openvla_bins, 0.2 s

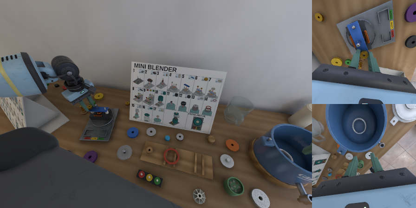R 440 143 328, 0 66 75, 61 59 -52, 38. L -322 12 588, 0 67 74, -57 61 -55, 23. Base. Head 22 48. Camera 554, 0 -67 -74

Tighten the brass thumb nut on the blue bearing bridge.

128 128 128 128 128 128 87 128 128 128 128 182 187 38 128 128 128 128 128
